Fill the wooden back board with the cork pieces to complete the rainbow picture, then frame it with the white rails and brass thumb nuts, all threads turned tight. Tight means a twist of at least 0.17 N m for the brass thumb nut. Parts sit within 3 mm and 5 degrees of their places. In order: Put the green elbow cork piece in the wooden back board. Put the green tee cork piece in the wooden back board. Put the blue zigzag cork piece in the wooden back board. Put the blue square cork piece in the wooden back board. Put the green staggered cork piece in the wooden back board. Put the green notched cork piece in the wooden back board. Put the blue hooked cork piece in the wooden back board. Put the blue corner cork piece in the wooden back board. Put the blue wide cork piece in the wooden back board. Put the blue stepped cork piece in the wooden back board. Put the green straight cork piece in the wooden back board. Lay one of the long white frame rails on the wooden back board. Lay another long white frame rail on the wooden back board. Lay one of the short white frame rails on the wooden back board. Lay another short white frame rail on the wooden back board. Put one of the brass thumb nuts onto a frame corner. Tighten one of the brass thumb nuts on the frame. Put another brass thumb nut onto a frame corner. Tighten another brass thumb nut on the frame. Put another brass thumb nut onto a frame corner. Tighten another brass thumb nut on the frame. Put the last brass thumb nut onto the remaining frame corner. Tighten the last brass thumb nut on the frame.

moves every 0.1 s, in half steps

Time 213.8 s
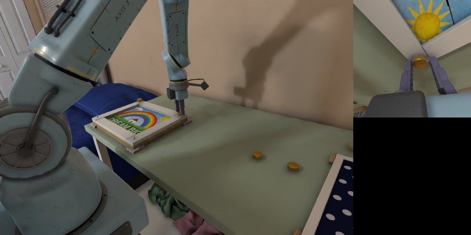C525 R497574417500600501463499593031e495461361

R506500506499434502500
R502500505499464502500
R501500503500488500500
hold
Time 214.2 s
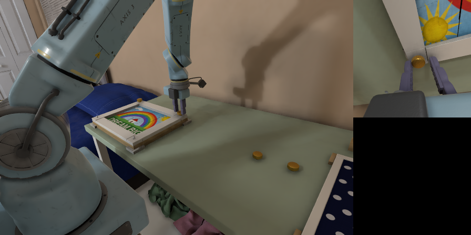C525 R498574418500600501435500576031e498463360

hold
R496502499500526500469
R494500498500556500500
R490500499500582500500
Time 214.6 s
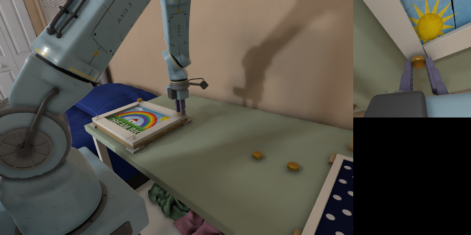C525 R498574417500600500459500591023e496462361

R487500500500600500500
R487500502500608500500
R488500504500610500500
R489500507500612500500
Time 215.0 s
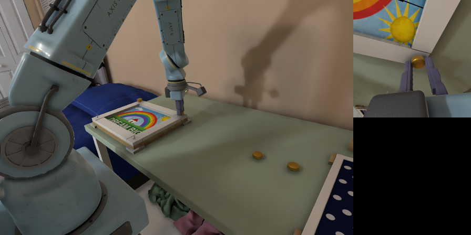C525 R495574417500600500528500596023e489459365

R488500509500612500500
R492500510501610498500
R494500513501610498500
R495500513500610500500
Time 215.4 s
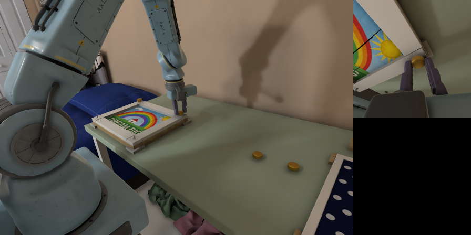C525 R493574419500600500594500533023e480457371

R499500515502610501500
R501500515501610498500
R504500514501610498500
R504500512500612500500
